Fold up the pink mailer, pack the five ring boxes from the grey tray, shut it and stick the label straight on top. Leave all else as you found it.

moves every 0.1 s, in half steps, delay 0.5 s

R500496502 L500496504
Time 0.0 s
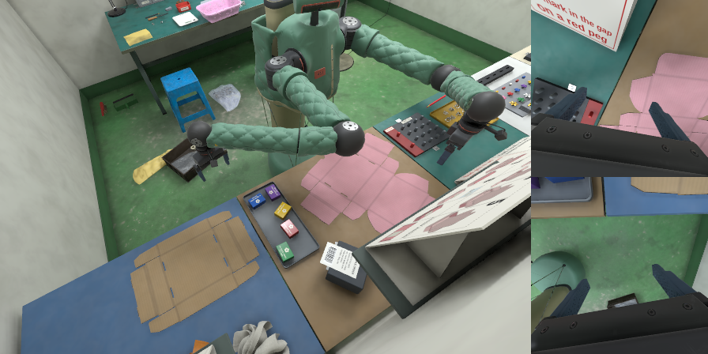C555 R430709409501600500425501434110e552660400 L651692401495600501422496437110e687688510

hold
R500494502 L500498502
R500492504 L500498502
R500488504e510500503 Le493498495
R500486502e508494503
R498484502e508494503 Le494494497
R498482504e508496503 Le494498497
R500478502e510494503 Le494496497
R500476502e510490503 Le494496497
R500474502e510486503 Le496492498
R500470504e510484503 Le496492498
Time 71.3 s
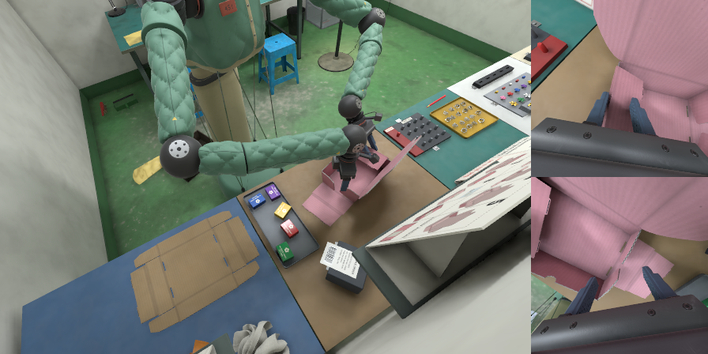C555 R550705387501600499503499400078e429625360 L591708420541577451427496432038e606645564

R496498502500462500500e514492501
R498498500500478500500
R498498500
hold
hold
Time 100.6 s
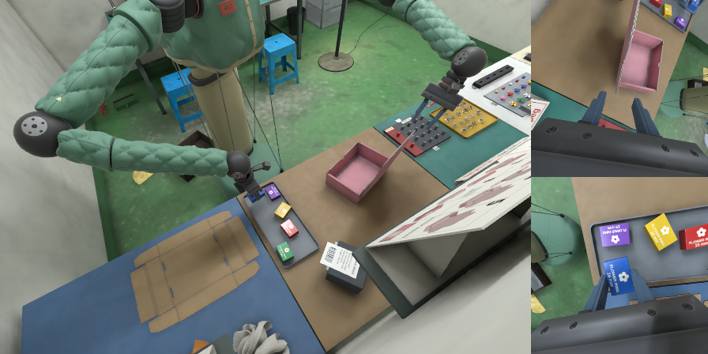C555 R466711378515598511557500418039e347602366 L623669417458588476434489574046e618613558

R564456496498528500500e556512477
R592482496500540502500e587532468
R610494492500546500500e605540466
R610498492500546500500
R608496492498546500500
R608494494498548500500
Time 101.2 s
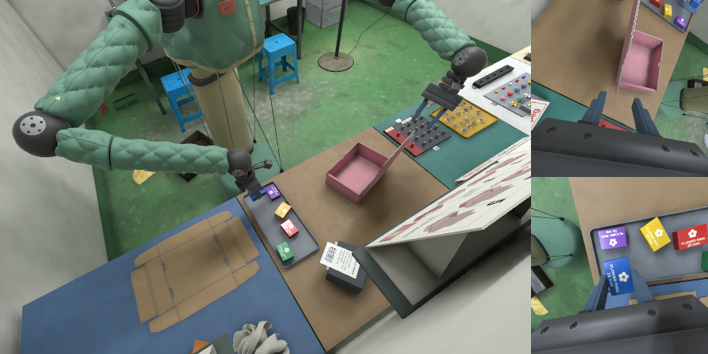C555 R469707378515598510553500415039e347602365 L622669417458588476434489574046e618613558

R606494494498548498500
R606494492498548498500
R608496492498546500500e616532492
R608496494498546500500
R608496500500544498500
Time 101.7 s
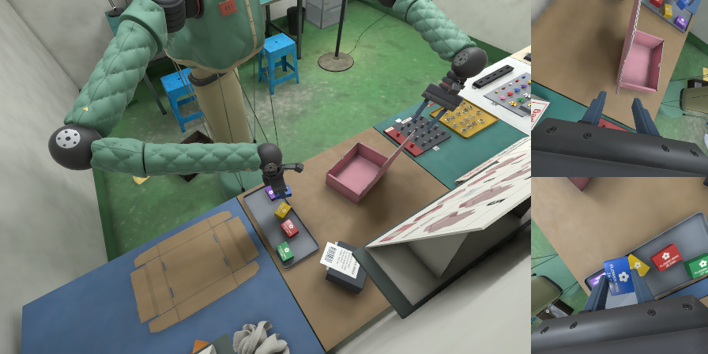C555 R500705377517599503512501401039e374612358 L623669417458588476434489574046e618613558

R607496510500542498500
R601496525498534500500
R596496541498528500500e618528517
R591496554498522498500e612524520
R588496564498518498500e611526526
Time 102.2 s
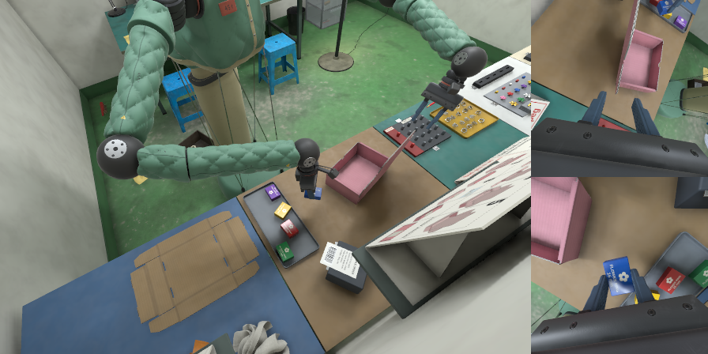C555 R530704375516599495470500405039e401620356 L623669417458588476434489574046e618613558

R583498569500514500500e607526530
R585500571500514500500e610526536
R584500567500514500500e606524539
R585500569500514498500e606524545
R585498569500514498500e607520549
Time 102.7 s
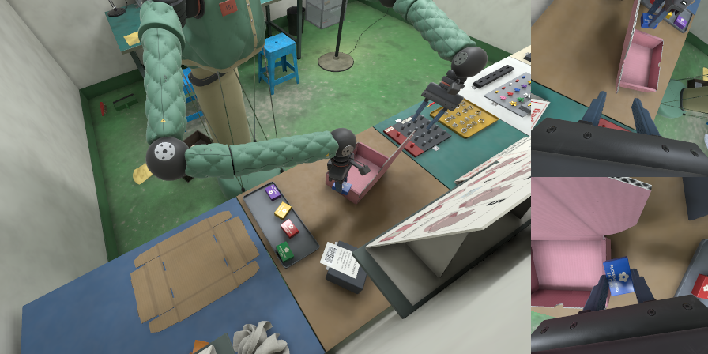C555 R555704382515598491447500415039e423625359 L623669417458588476434489574046e618613559

R578502563500514500500
R567526554500510500500
R548554540500508498500
R522574522
R505576506e521538532
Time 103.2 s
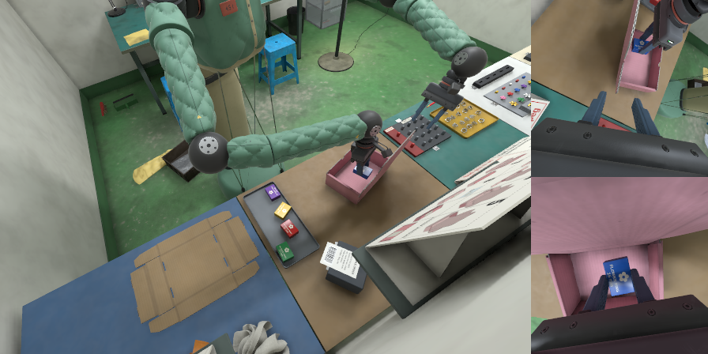C555 R580705402513598489435500424039e453631369 L623669417458588476434489574046e618612559

R494566499e516530525
R496540498498500500514e514518519
R498520500500500500512
hold
hold
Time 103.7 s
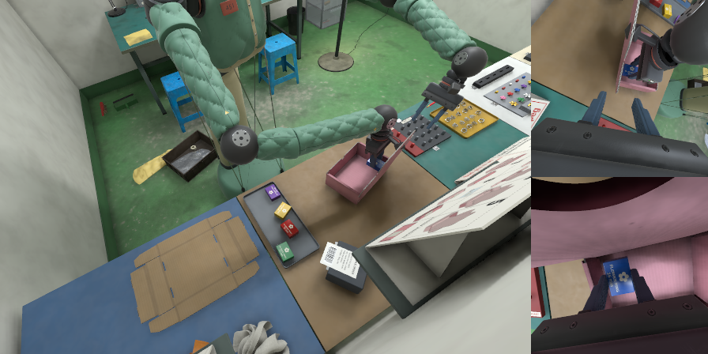C555 R594715412512598488429500429039e465638378 L623669418458588476434489574046e618612558

hold
R496496500
hold
hold
hold
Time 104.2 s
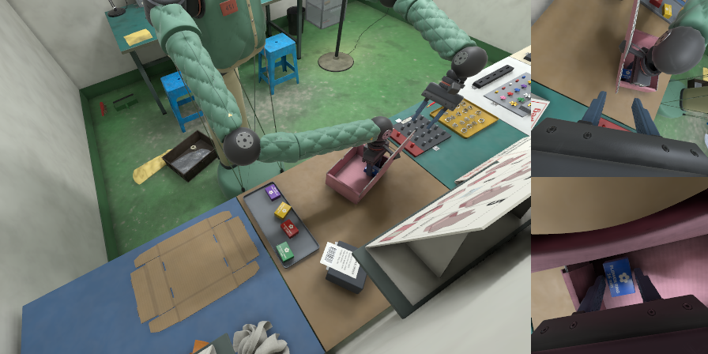C555 R594726412512598488429500429051e466642381 L623669418458588476434489574046e618613559

hold
hold
R496498498
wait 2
R496496500
hold
R498490500
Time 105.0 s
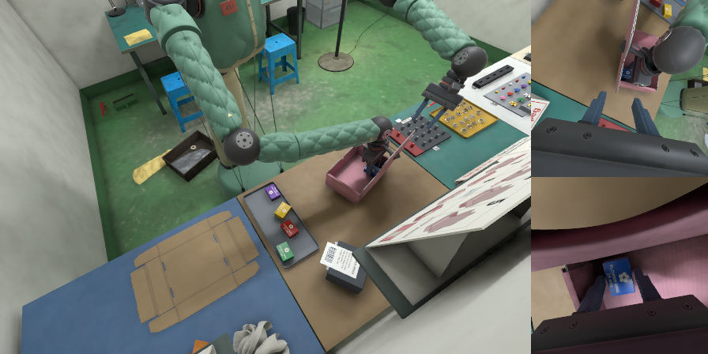C555 R593726412512598488429500429051e465642381 L623669418458588476434489574046e618613559

R498464500
R498432498500500500513
R496408496e505462484
R487402491e500458478
R459426468500502500500e471470470
R429468446e441488465
R409490430500504500500e420494463
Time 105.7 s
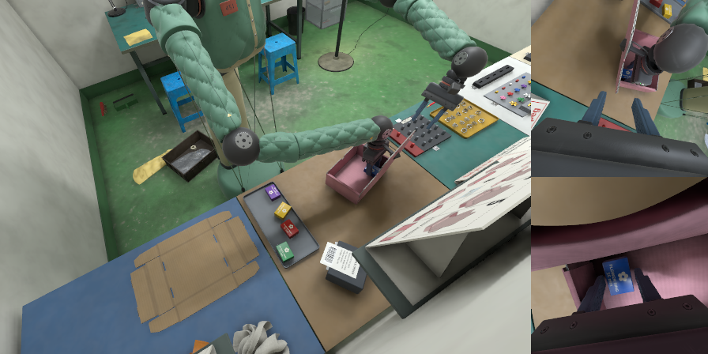C555 R593723412512598488429500429051e465641380 L623669418458588476434489574046e618613559

R409496432e421494467
R407496430500504500500e419492469
R412496434e421492473
R411496432500502500500e419492475
R410496434500504500500e420490479
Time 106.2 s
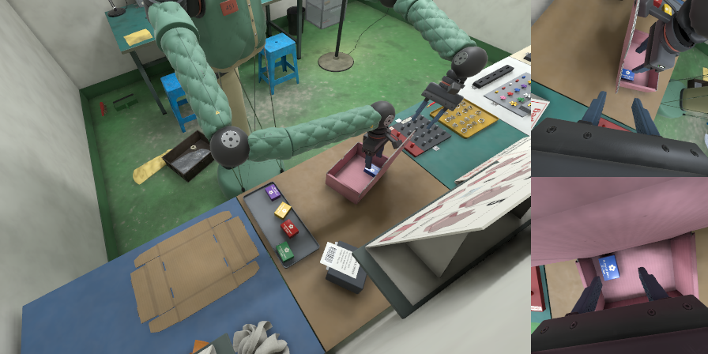C555 R586705405512598487429500430064e456632371 L623669418458588476434489575046e618613558

R404498438e416490482
R401498449500506500500e416488485
R393502468500508500500
R390500488500510500500
R390502508500510500500
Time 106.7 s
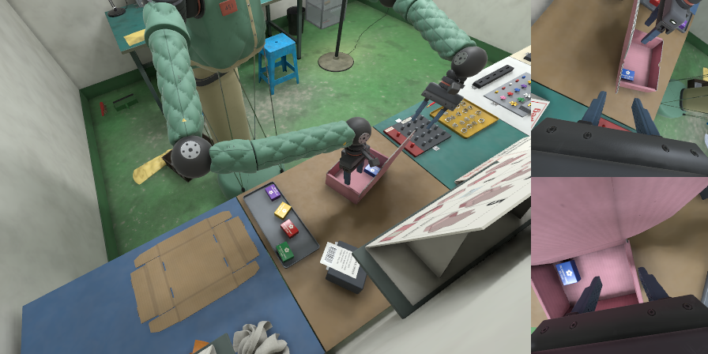C555 R563704387513598487427500431064e432629362 L623669418458588476434489574046e618613559

R394502522500512502500
R396504529500512502500e426492503
R396504529500512500500e426488505
R394506532500512500500e422488507
R391508534500512502500e421488511
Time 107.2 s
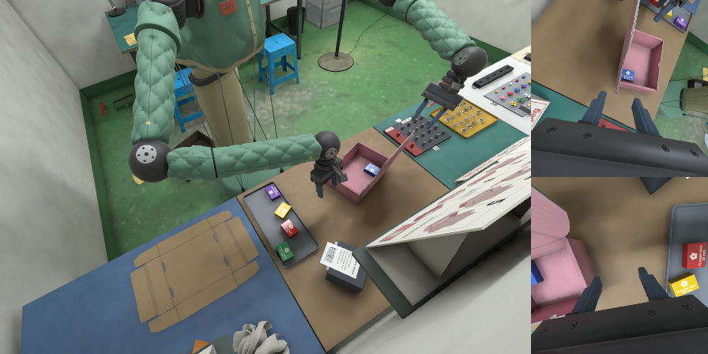C555 R537705376512598486423500436064e406625358 L623669417458588476434489574046e618612559

R391512534500512502500e423490515
R398516531500512500500e427486515
R424534525500510500500
R461544514
R485534507
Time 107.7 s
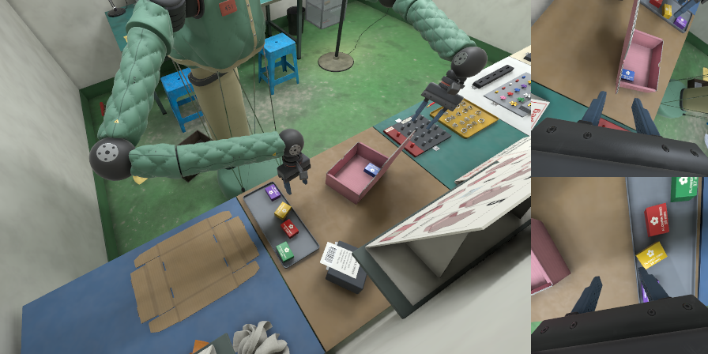C555 R510706382511598485417500445064e382622359 L623669417458588476434489574046e618613558

hold
hold
hold
hold
hold
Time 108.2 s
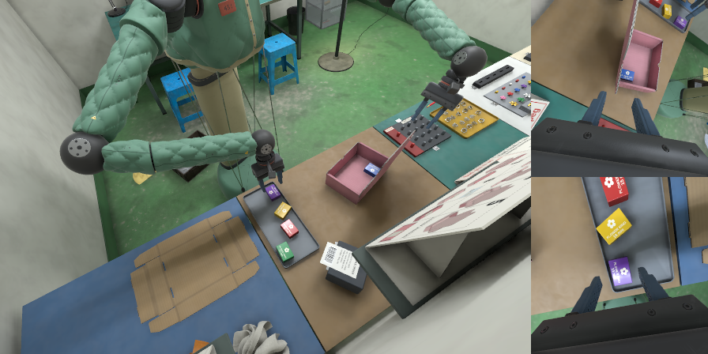C555 R489715388509598484412500452064e365620363 L622669417458588476434489574046e618613558

R500498504
R502498504
hold
hold
hold
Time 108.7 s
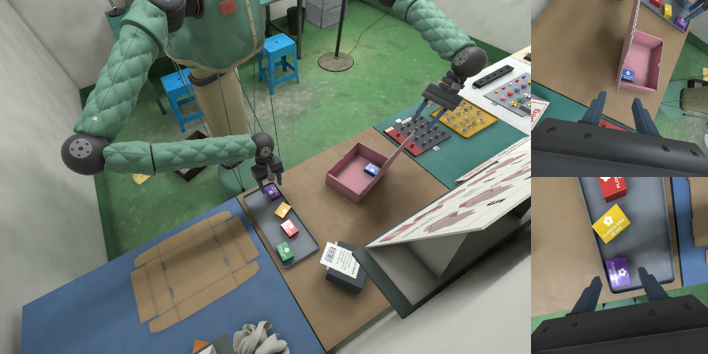C555 R488715388509598484412500452064e364620363 L623669417458588476434489574046e618613558

R500518504
R502538504
R502546504
R502536502
R500520504
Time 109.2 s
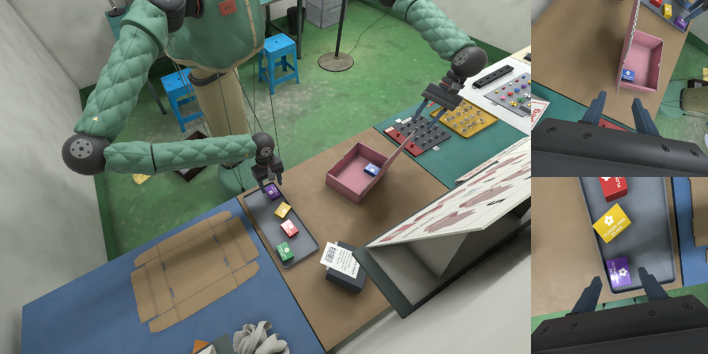C555 R489715388509598484412500452064e365620363 L623669417458588476434489574046e618613558

R500506504
R500498502500498500500
R500496502500498500472
R500496502500500500500
hold
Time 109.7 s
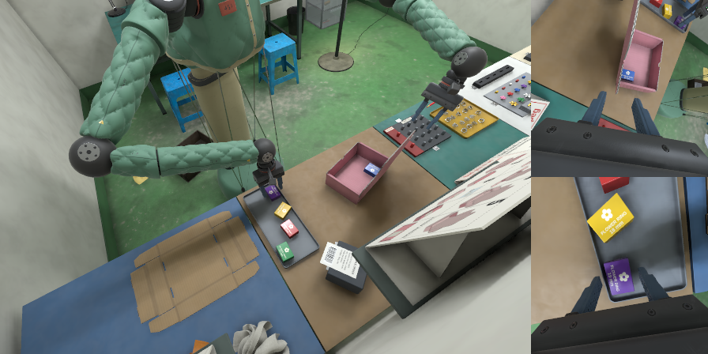C555 R489724388509598484412500452064e367624364 L623669417458588476434489574046e618613558

hold
R498496502500500500490
R498496502500500500490
R500492502500500500490
R500472504
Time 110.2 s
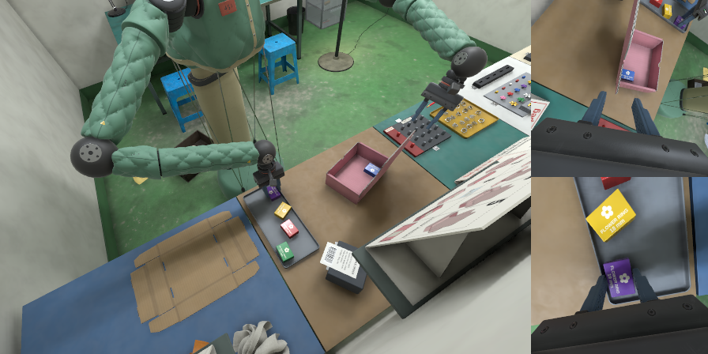C555 R489725389509598484413500451041e367625364 L623669417458588476434489574046e618613558

R500446504
R500434504e503474490
R500434502
R500456502
hold
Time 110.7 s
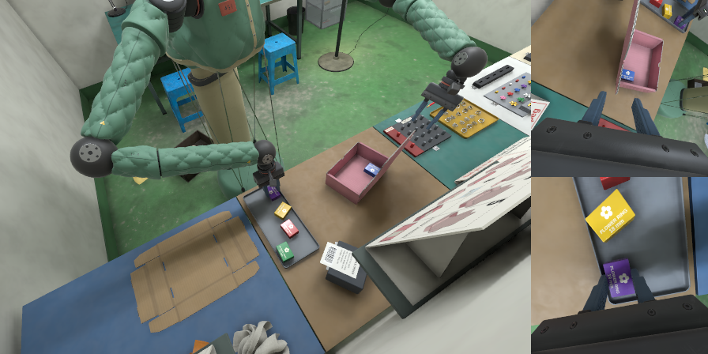C555 R489725389509598485412500452040e367625364 L623669417458588476434489574046e618613558

hold
hold
hold
R514472499
R533450491500496500500
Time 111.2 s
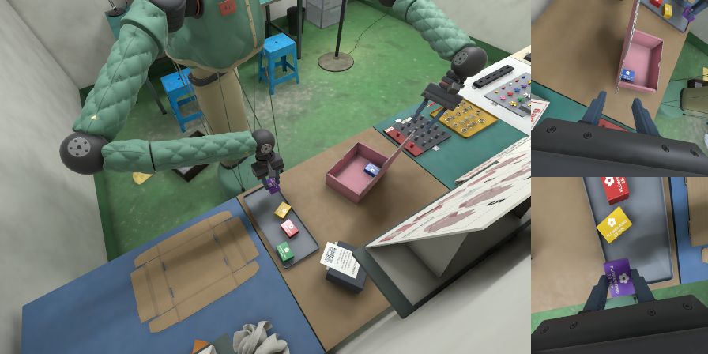C555 R489711389509598485412500452040e365619362 L623669417458588476434489574046e618613558

R567456482500492500500
R590482476500490500500
R606496472498488500500e601524483
R608496472498488500500e607522486
R610494472498488498500e608520490
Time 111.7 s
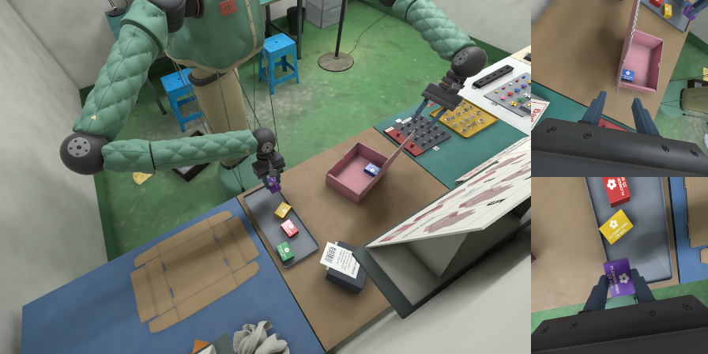C555 R493707388509598485413500451040e367618361 L622669417458588476434489574046e618613558

R604494474500488498500e604520495
R604492474500486498500e606518498
R607494480500488500500e611518502
R610494492498490500500
R609496510498490500500
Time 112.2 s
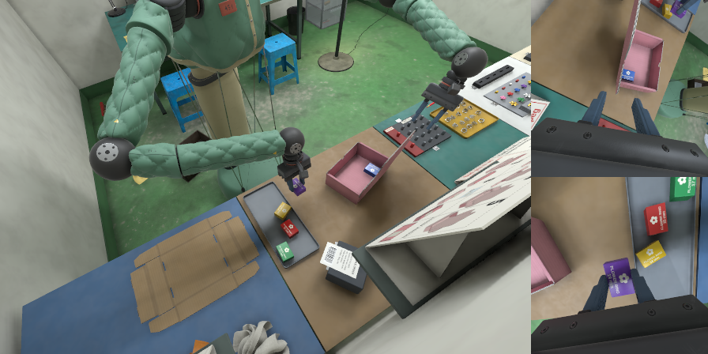C555 R518705380510598486418500442040e389623358 L623669417458588476434489574046e618613558

R605498531498492498500
R601498547500494498500e612520522
R594500560500496498500e613518526
R590498564500496500500e609518530
R591500568500496500500e610520536
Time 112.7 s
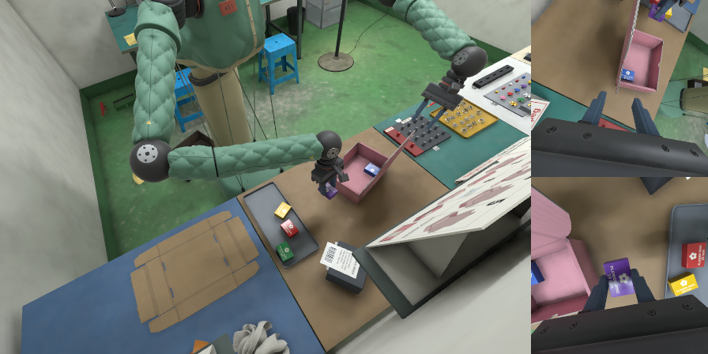C555 R543704377511598487424500435040e409625358 L623669417458588476434489574046e618612558

R588502564498496498500e606520541
R573524552498496498500e590526542
R556550541e574534543
R530574521e548540538
R511578507e527540532
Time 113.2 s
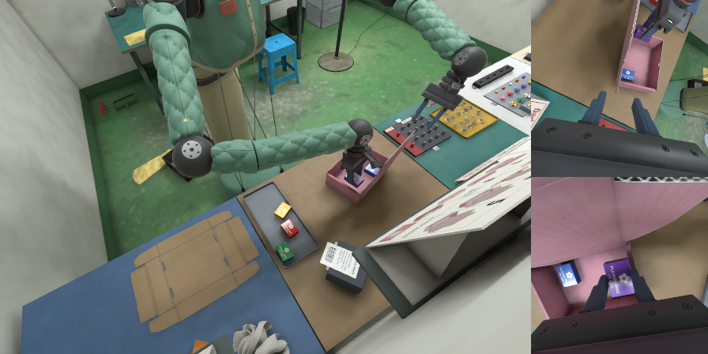C555 R571705392512599488428500431040e441630365 L623669418458588476434489574046e618613559

R496568500
R494544501500500500514
R496520500500500500511
hold
hold
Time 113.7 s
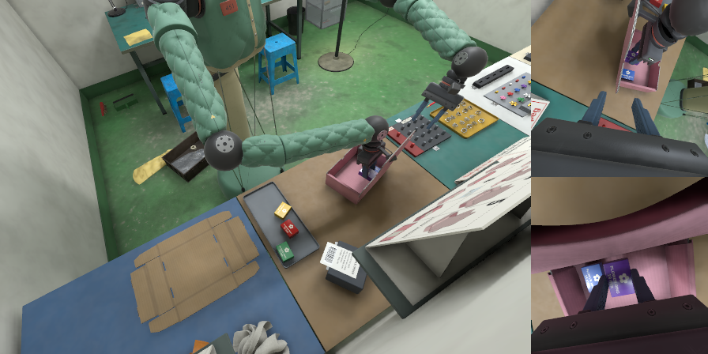C555 R584719400512598487429500430040e454637373 L623669418458588476434489574046e618613559

hold
hold
hold
R498498500
hold
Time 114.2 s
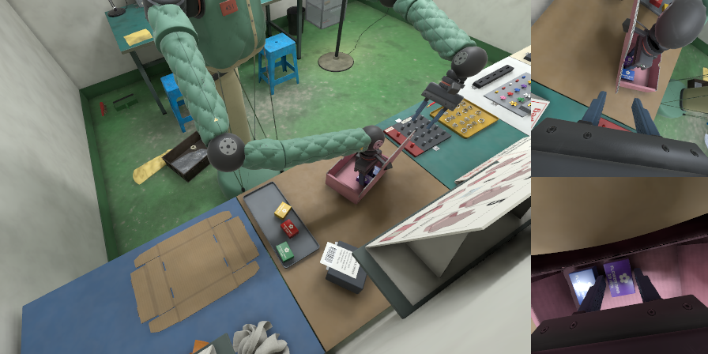C555 R584725400512598487429500429051e455640375 L623669418458588476434489574046e618613559

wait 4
R496496496
hold
R496498498
hold
hold
R498464500
R496430500500500500513
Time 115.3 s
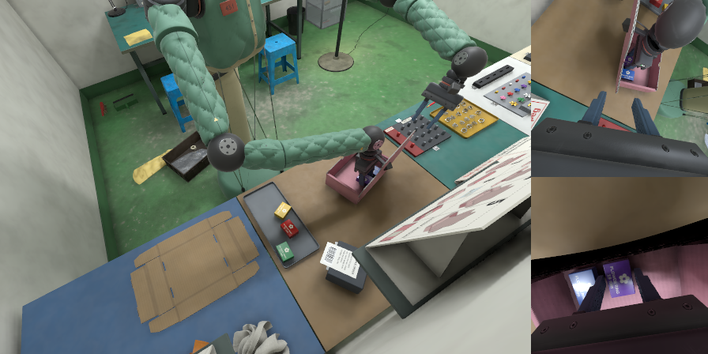C555 R584725400512598487429500430051e454640375 L623669418458588476434489574046e618613559

R494400499e504460482
R483402491e498458478
R455426468e465466471
R423468449e435484470
R404492436502502500500e417492469
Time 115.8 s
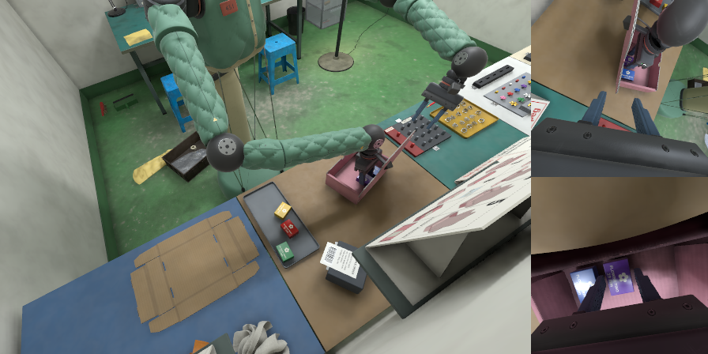C555 R584719400513598487429500429051e454638373 L623669417458588476434489574046e618613559

R402496437e415492474
R406498438500502500500e420492479
R408496440e422490481
R408498440500504500500e420488483
R406500440500504500500
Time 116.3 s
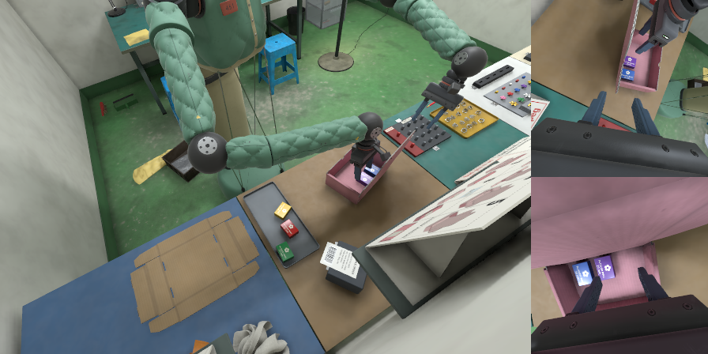C555 R573705393513598487429500430064e445630366 L623669418458588476434489575046e618613558

R406500442500506500500
R402504443500506502500
R405502446500506500500e425482495
R403504447500508500500
R401504447500508500500
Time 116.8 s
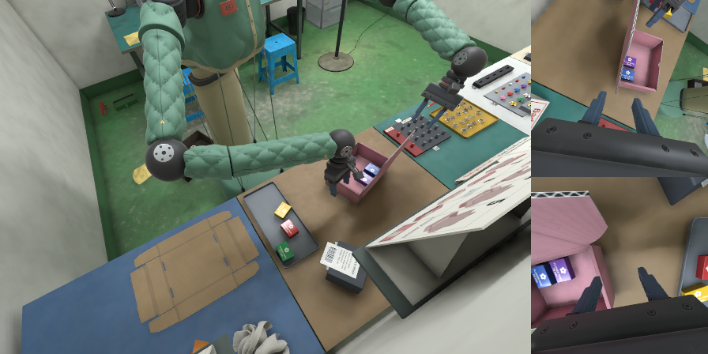C555 R547705375513598487427500431064e414625358 L623669417458588476434489574046e618613559

R401506447500508500500
R403508449500508500500
R407514452500508502500
R435532468500506502500e468494505
R464542483e494510505
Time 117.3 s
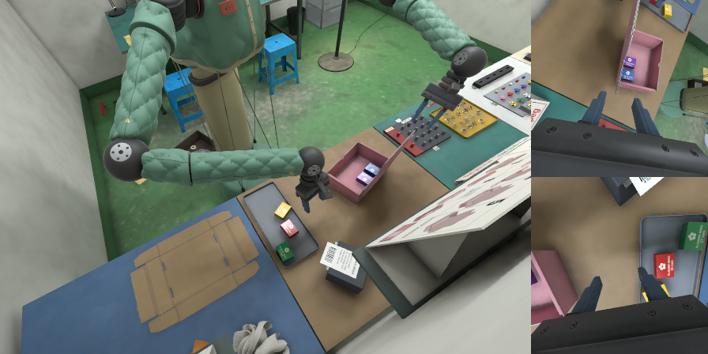C555 R522706360512598486423500436064e389620357 L623669417458588476434489574046e618613558

R488532495e510512501
Re514512501
hold
R498496504
hold
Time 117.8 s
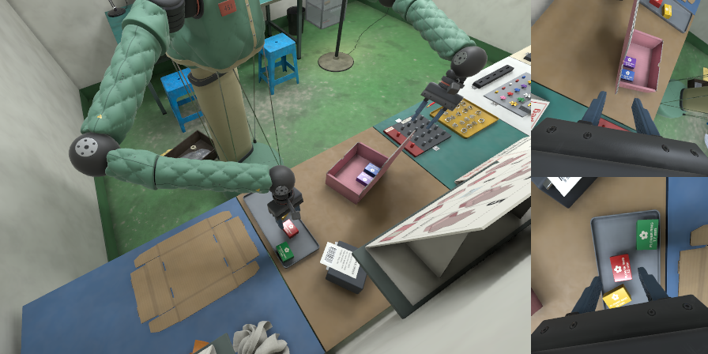C555 R503712349511598486420500441064e374617359 L622669417458588476434489574046e618613558

hold
R500496504
R503496506
hold
hold
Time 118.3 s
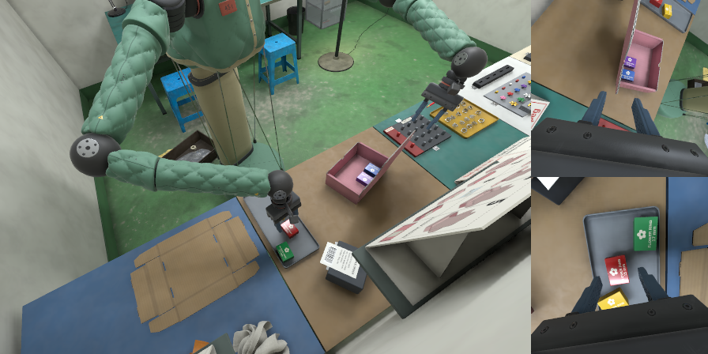C555 R502715349511598486420500441064e374618359 L622669417458588476434489574046e618613558

hold
R504518504500504500500
R508540503500506500500
R508548503
R502536502
R500520502
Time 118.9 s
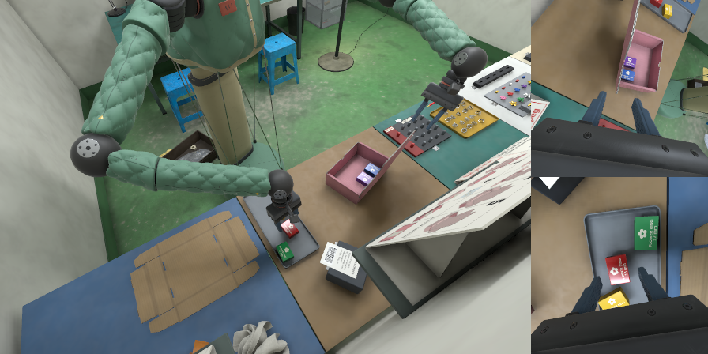C555 R503715349510598486420500441064e374618359 L623669417458588476434489574046e618613558

hold
hold
R498496504500502498472
hold
R500496502500500500500
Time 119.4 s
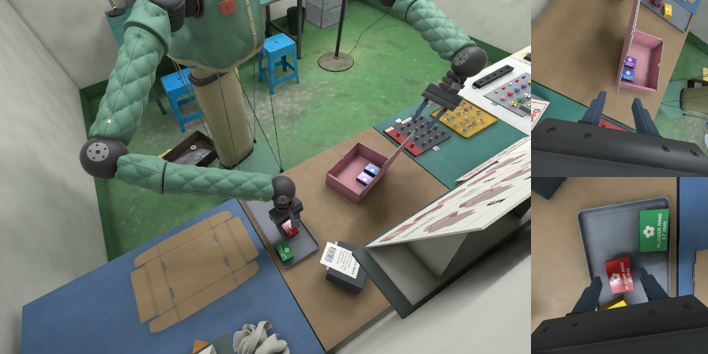C555 R504724349510599486418500443064e377622360 L623669417458588476434489574046e618613558

R500496502
hold
R498496504498500500490
R500496504498500500490
R500492502500500500490
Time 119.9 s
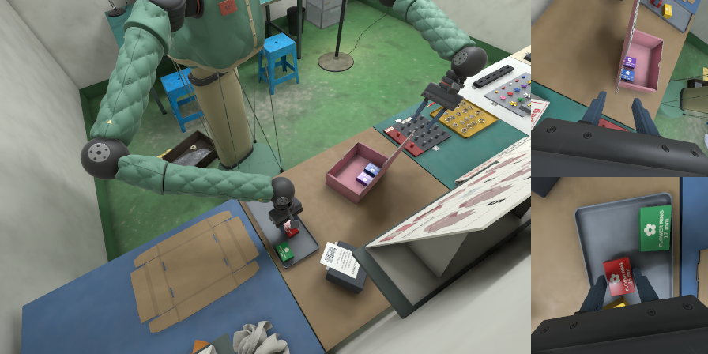C555 R504725349511598486418501443041e377623360 L623669417458588476434489574046e618613558

R500470502
R500446502
R500432502e503478492
R498434502e503478492
R498458502e509488493
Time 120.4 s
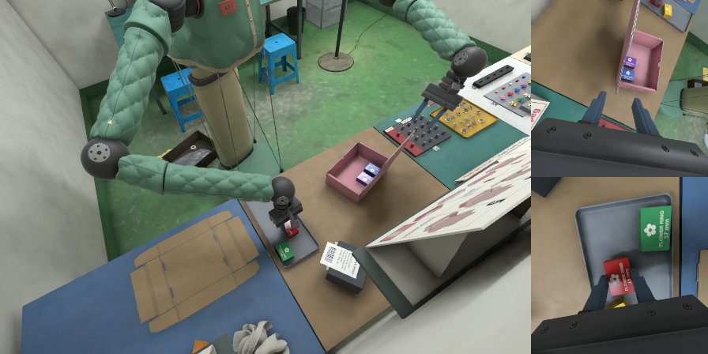C555 R504725349511598485418500443040e377623360 L623669417458588476434489574046e618613558

hold
hold
hold
R511470511
R528450524500498500500
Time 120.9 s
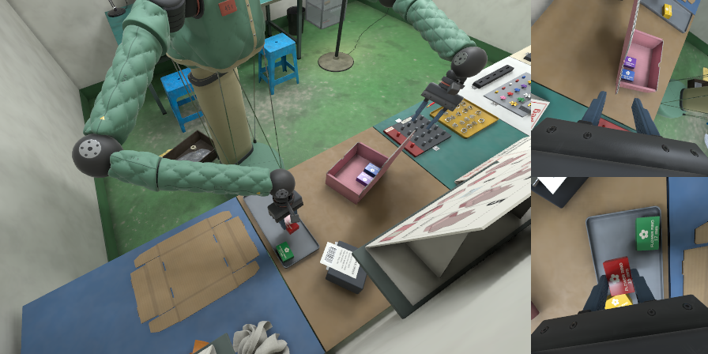C555 R504713349511598485418501443040e374618359 L623669417458588476434489574046e618613558

R560456539500494500500
R583482551500490500500
R600494557498490500500e606532492
R600496557498490500500e610528496
R597494555500490500500e608526500
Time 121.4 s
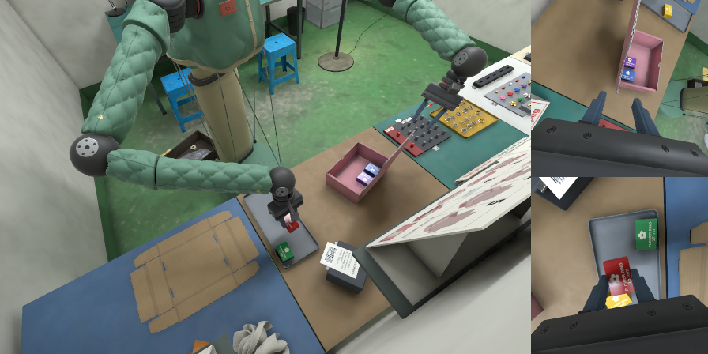C555 R505708350511598486418501443040e376616358 L623669417458588476434489574046e618613558

R598494559500490500500e611528504
R596494558500492500500e611528508
R594494558500492498500e610526512
R594494558500494498500e608524516
R594498562500494498500e612524520
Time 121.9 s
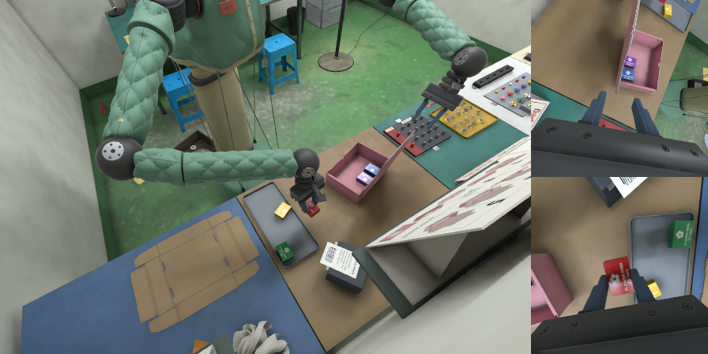C555 R525705361511598486422500437040e393621357 L623669417458588476434489574046e618613558

R592498560500496500500e611522524
R590502558500496500500e607522528
R575524549
R554552537498498498500
R528574520
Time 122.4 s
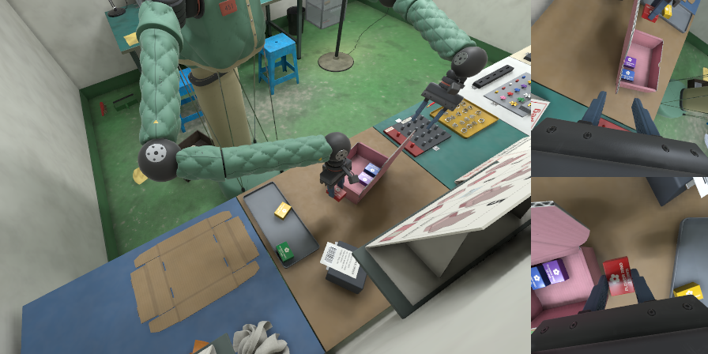C555 R550704376513598487427501432040e418626359 L623669417458588476434489574046e618612558

R507580505
R496568500e520532522
R496542498500500500515
R498520498500500500511
hold
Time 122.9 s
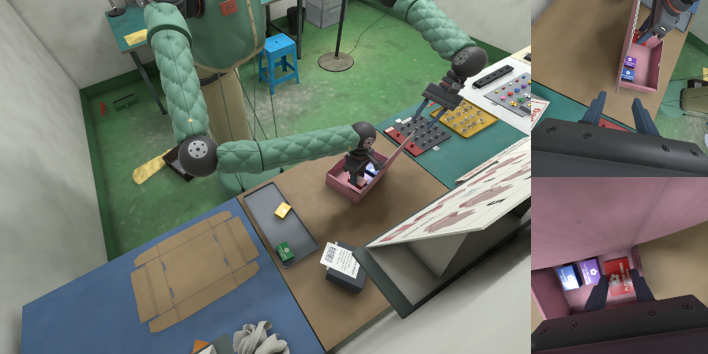C555 R571710389513598488429500430040e440632365 L623669417458588476434489575046e618613559

hold
hold
hold
hold
hold
